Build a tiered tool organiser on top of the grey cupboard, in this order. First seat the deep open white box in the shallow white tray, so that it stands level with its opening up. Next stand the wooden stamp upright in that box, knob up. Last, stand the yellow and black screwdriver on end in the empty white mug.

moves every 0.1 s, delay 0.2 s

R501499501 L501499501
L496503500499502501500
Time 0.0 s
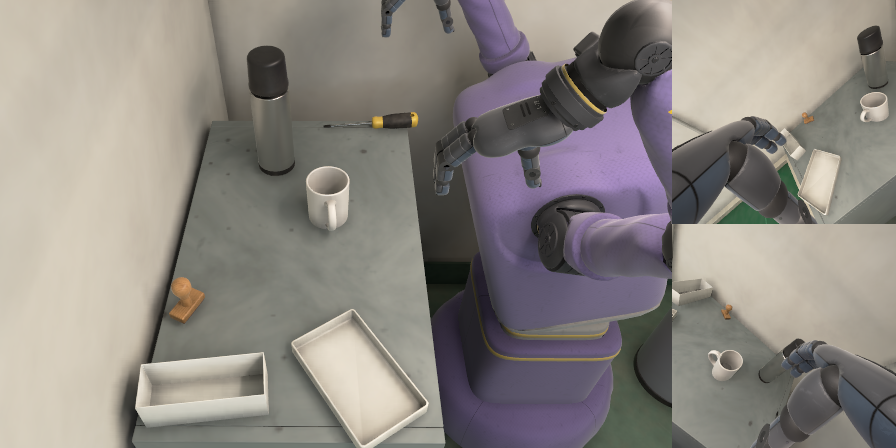C548 R532619467500600500400500500083t517489604i526592607m507592607e561618530 L540610365500600501600500499083t517511604i526408607m507408607e605626356

L487509499497506502500
L476516497496510503500
L468522496494513504500
L463526495493515504500
L460528494493516505500
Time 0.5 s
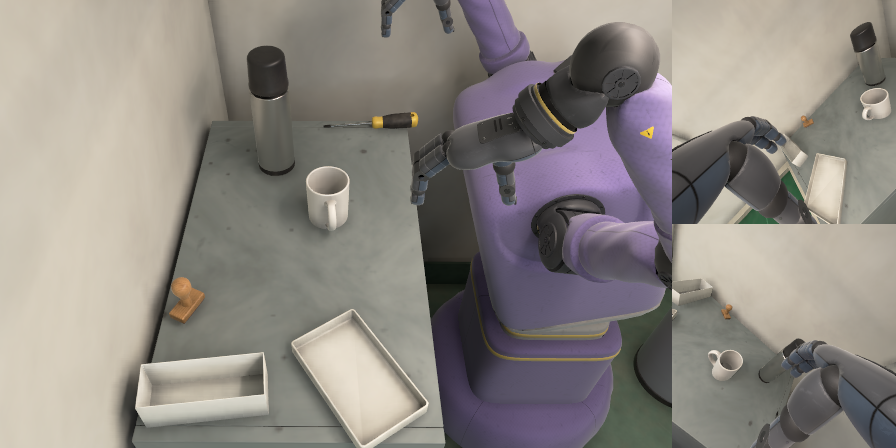C548 R532619467500600501400500500083t517489604i526592607m507592607e561618530 L530617364496600495599504485083t517511604i526408607m507408607e601630352

L459529494493517505500
L459529494493517505500
L458529494493517505500
L458530494492517505500
L459529494493517505500
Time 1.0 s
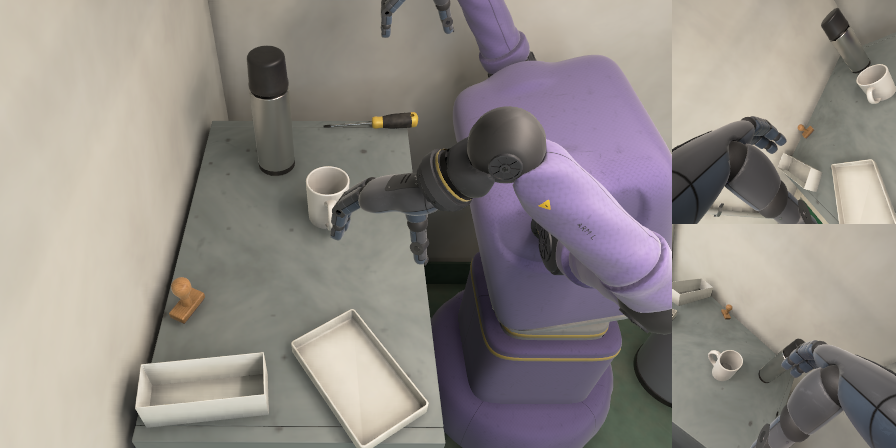C548 R532619467500600501400500500083t517489604i526592607m507592607e561618530 L506634360484597485589508455083t517511604i526408607m507408607e590637346

L460528494493517506500
L463529494493517506500
L466529494492517505500
L471528493492517505500
L476526494493517506500
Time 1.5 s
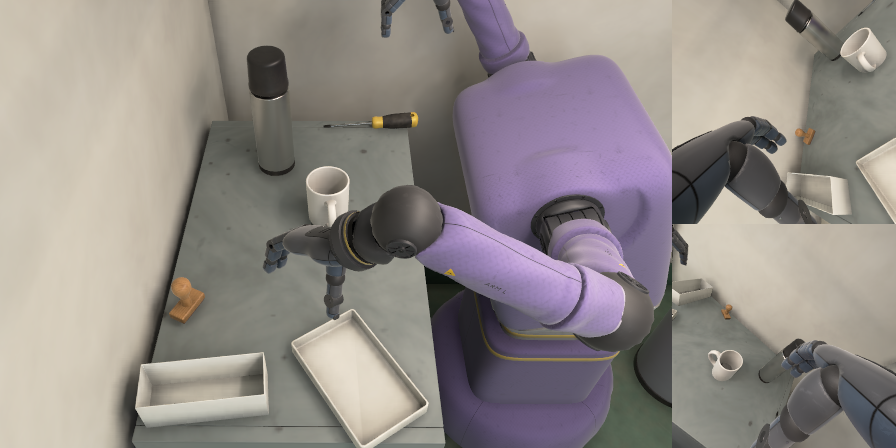C548 R532619467500600501400500500083t517489604i526592607m507592607e561618530 L484651356469593479569507428083t517511604i526408607m507408607e577644345

L480526493493517506500
L482527493492517505500
L483526493492517505500
L483526493493517505500
L483525494493516505500
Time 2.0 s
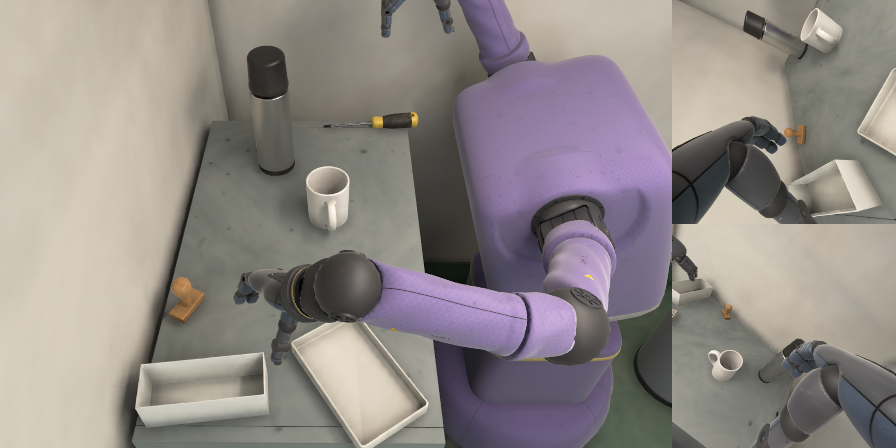C548 R532619467500600501400500500083t517489604i526592607m507592607e561618530 L472666351453586479542501409083t517511604i526408607m507408607e567651345

L484523494493515505500
L488517496494512504500
L493511498496508502500
L497505499498505501500
L499502500499502501500
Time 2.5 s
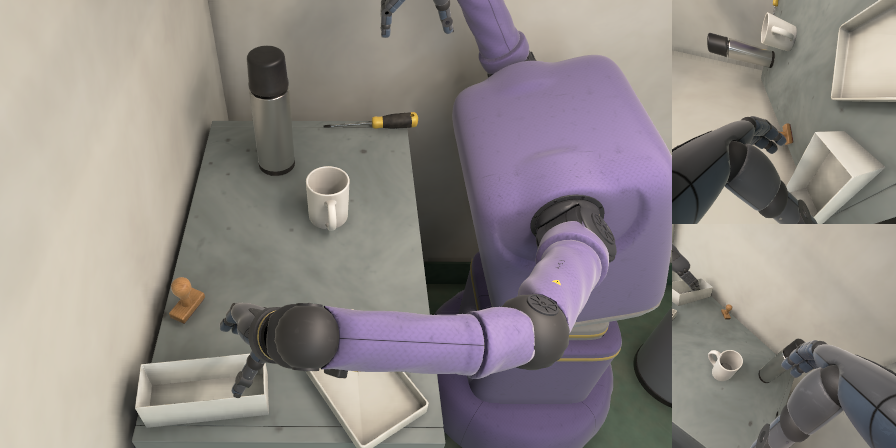C548 R532619467500600501400500500083t517489604i526592607m507592607e561618530 L463678348443580483519493402083t517511604i526408607m507408607e559656347

L500500501
hold
hold
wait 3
L503497502
L503496503
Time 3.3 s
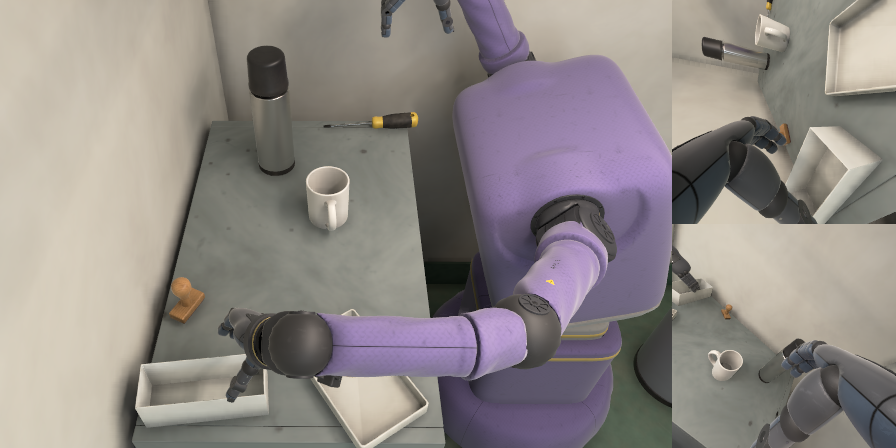C548 R532619467500600501400500500083t517489604i526592607m507592607e561618530 L462679348442580484517493402083t517511604i526408607m507408607e558657347

hold
hold
L501499501
L499504500
L496509499
L493513499
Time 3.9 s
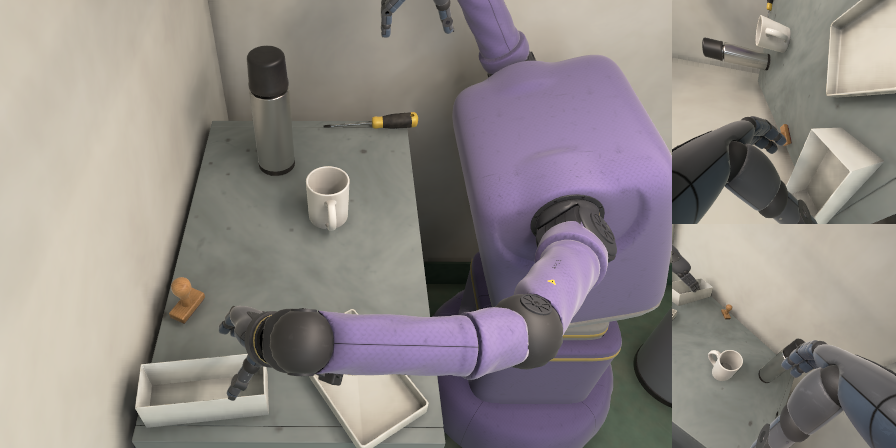C548 R532619467500600501400500500083t517489604i526592607m507592607e561618530 L463678348442580484517493402083t517511604i526408607m507408607e558657347

L491514499
L489516499500501500500
L489516499
L490514500
L492511500
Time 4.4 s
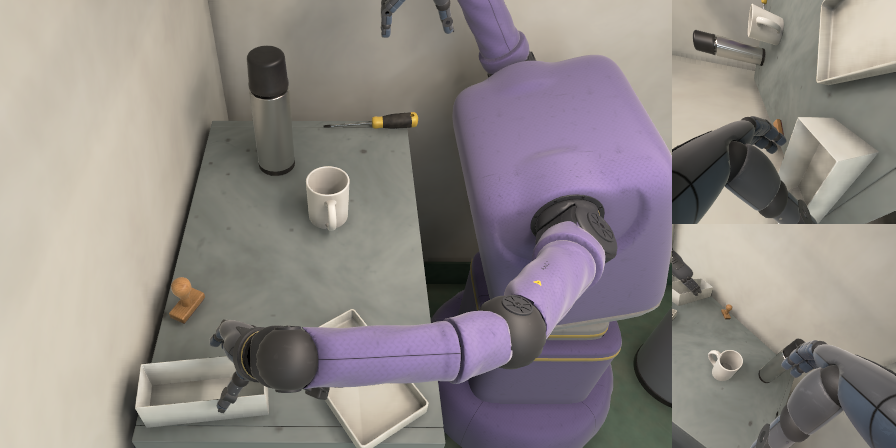C548 R532619467500600501400500500083t517489604i526592607m507592607e561618530 L457687347442580484516493402083t517511604i526408607m507408607e552661350

L495508501
L497505501
hold
hold
L502499501
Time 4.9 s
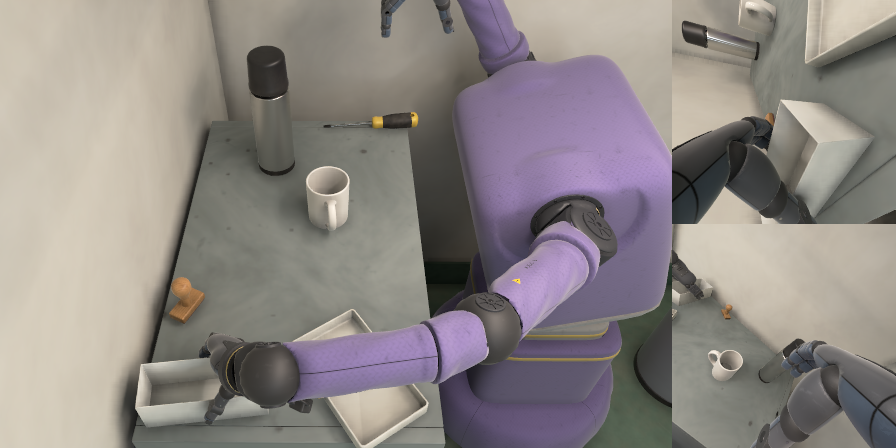C548 R532619467500600501400500500083t517489604i526592607m507592607e561618530 L453693346442580484516493402083t517511604i526408607m507408607e548664353

L502499501
hold
hold
Lt500496501i500505500m500505500
hold
Lt500496501i500505500m500505500
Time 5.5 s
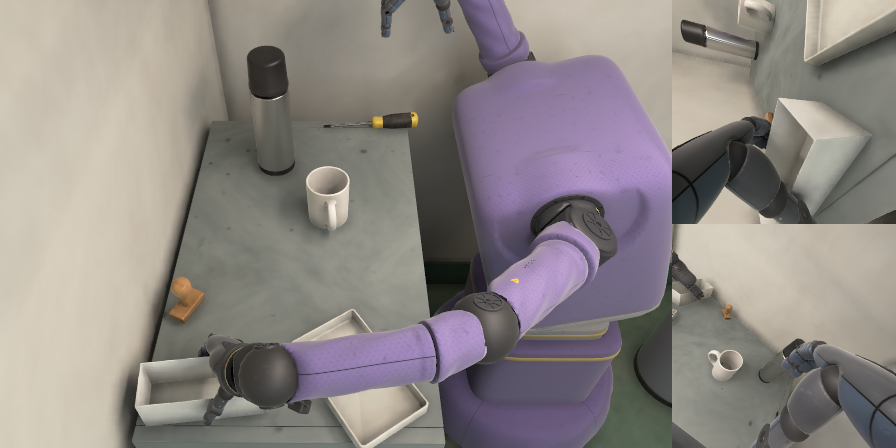C548 R532619467500600501400500500083t517489604i526592607m507592607e561618530 L453693346442580484516493402083t517510604i526409607m507409607e548664353

Lt500493501i500505500m500505500
Li500505500m500505500
Lt500494500i500505500m500505500
Lt500501500i500501500m500505500
Lt500499500i500501500m500501500
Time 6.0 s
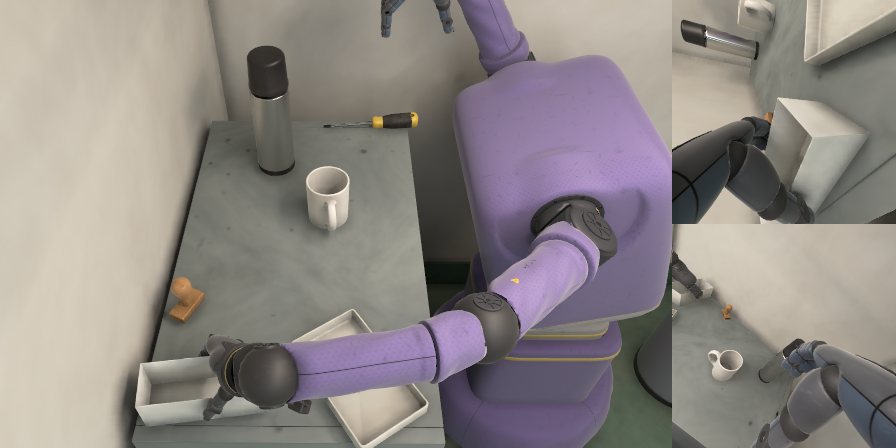C548 R532619467500600501400500500083t517489604i526592607m507592607e561618530 L453693346442580484516493402071t517502606i526416606m507416606e548664353

Lt500494501i500504500m500502500
Lt500487501i500507500m500503500
Lt500487501i500509500m500504500
Lt500488500i500511500m500506500
Li500512500m500508500
hold
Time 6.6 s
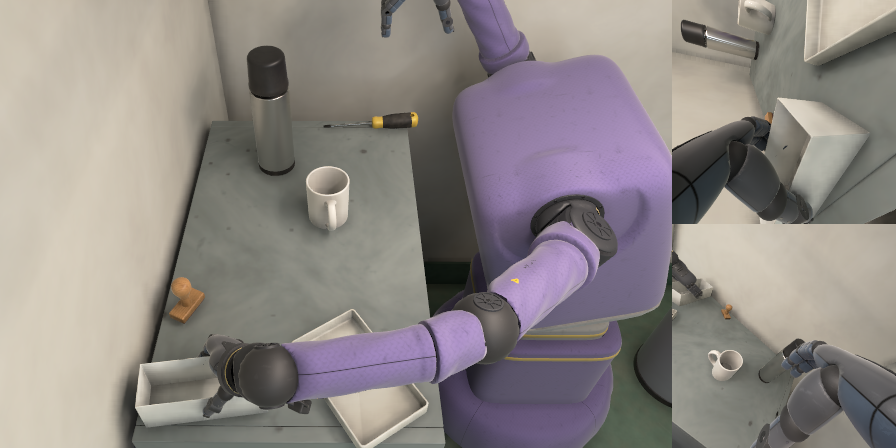C548 R532619467500600501400500500083t517489604i526592607m507592607e561618530 L453693346442580484516493402065t517498606i526417606m507417606e548664353

hold
L507489503
L512480504500499500500
L518474504500497501500
L521475505500494500500
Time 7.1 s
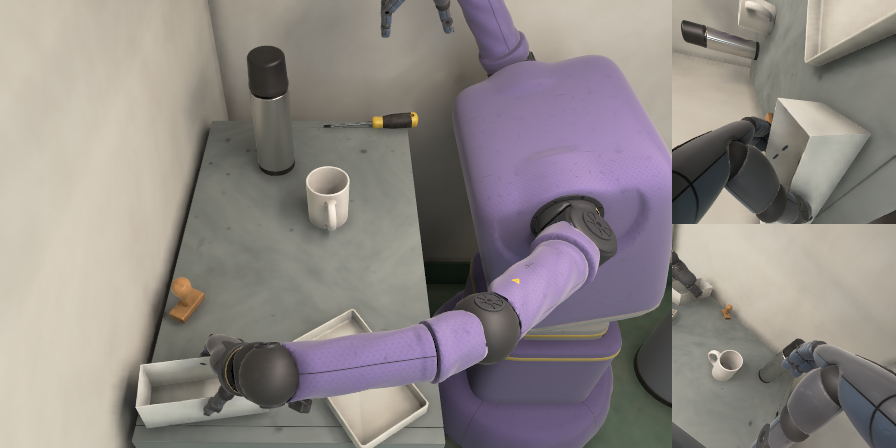C548 R532620467500600501400500500083t517489604i526592607m507592607e561618530 L454690347442580484516493402063t517498606i526419607m507419607e550662351

L522480505499490500500
L523486505499487500500
L524492505500484500500
L523496505501482500500
L522498506501482500500
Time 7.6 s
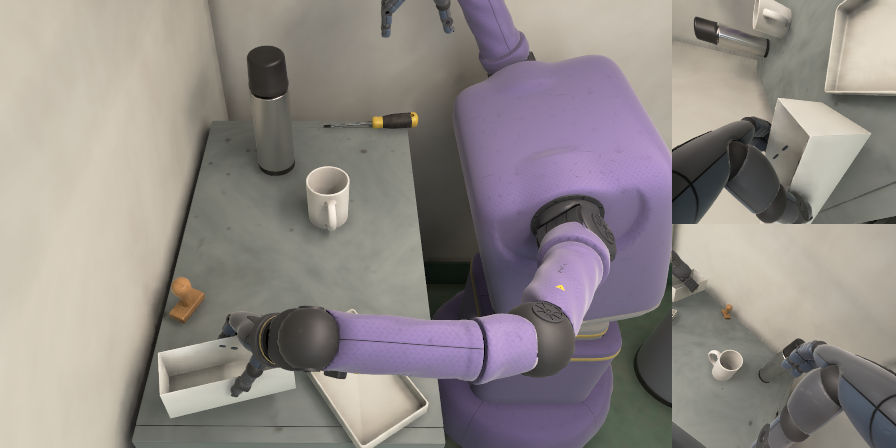C548 R532619467500600501400500500083t517489604i526592607m507592607e561618530 L465681348445579474533492406063t517498606i526419607m507419607e567657342

L523498506500482500500
L523498505500481500500e521495495
L523498505500481500500
L523498505500481500500
L522498505500481500500
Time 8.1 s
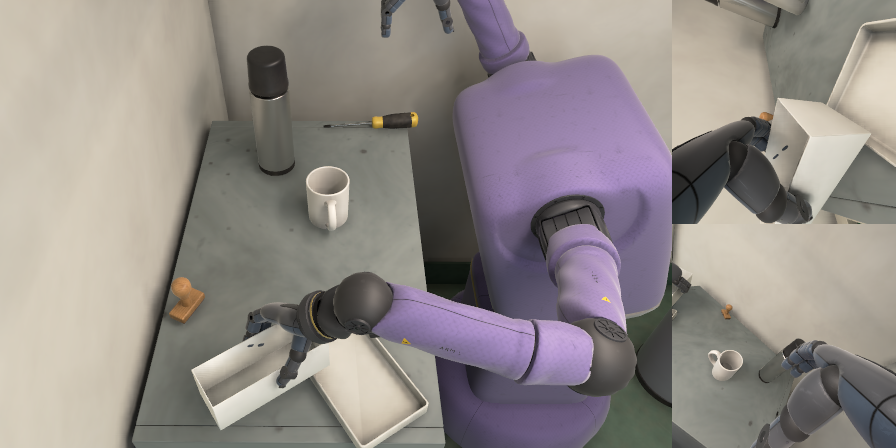C548 R532619467500600501400500500083t517489604i526592607m507592607e561618530 L477681350457579457563492423063t517498606i526419607m507419607e581656337

L522498504500481500500
L522498504501481500500
L522498505501481500500
L522498505500481500500
L521498504500481500500
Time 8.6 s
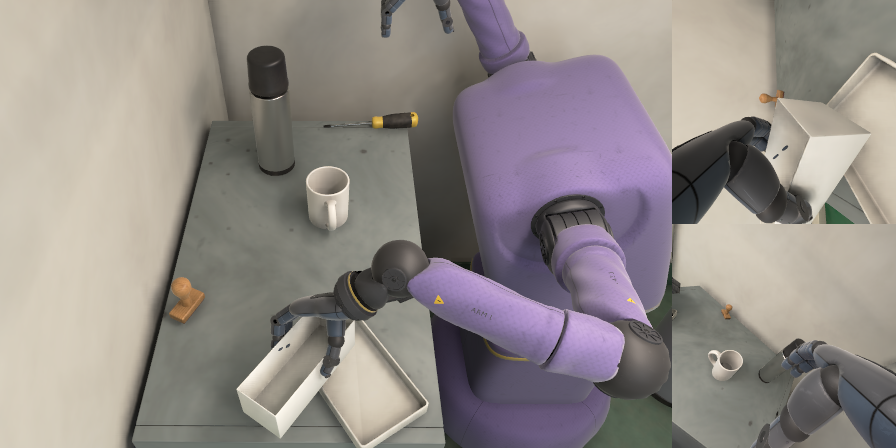C548 R532619467500600501400500500083t517489604i526592607m507592607e561618530 L489681352474579445586493450063t517498606i526419607m507419607e587655336

L519498504500481500500
L516499504500481499500
L513499504500481499500
L509499504500482500500
L506499504500482500500
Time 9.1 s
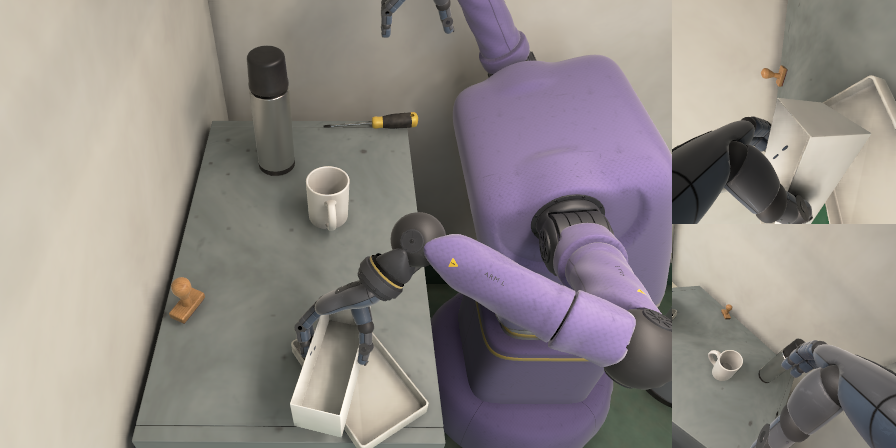C548 R532619467500600501400500500083t517489604i526592607m507592607e561618530 L499681353496579439598492484063t517498606i526419607m507419607e588648339

L504499504500481500500
L504499504500481500500e484484514
L504499504500482500500
L504499503500482501500
L504499503500481501500
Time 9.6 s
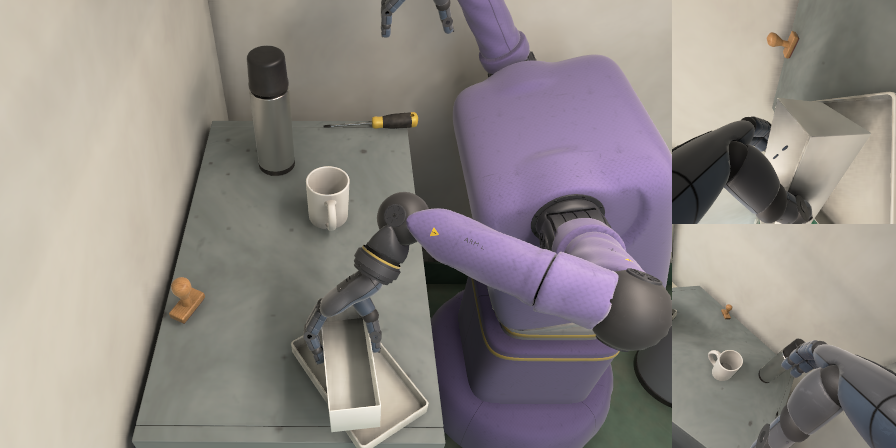C548 R532619467500600501400500500083t517489604i526592607m507592607e561618530 L502681355517580442598492519063t517498606i526419607m507419607e582639346

L504499503500481500500
L504499503499483500500
L503498503499486500500
L503498502500490500500
L503498502500493500500
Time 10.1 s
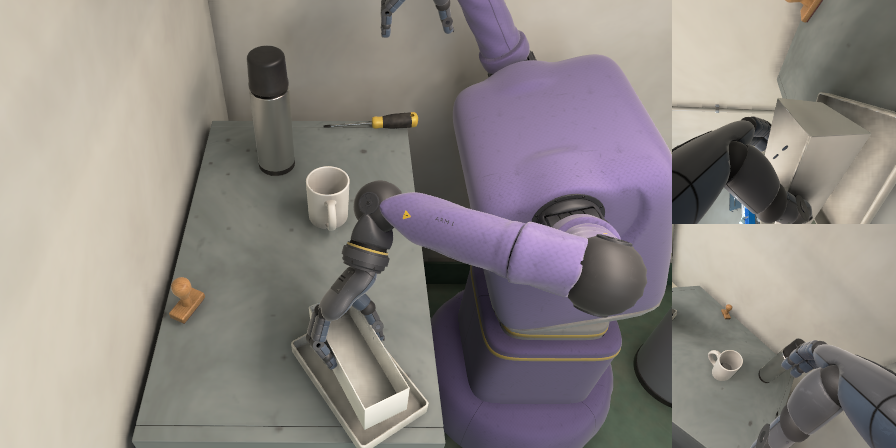C548 R532619467500600501400500500083t517489604i526592607m507592607e561618530 L505681356535579450586493550063t517498606i526419607m507419607e575633354

L502499502500496500500
L501499501500498500500
hold
hold
hold
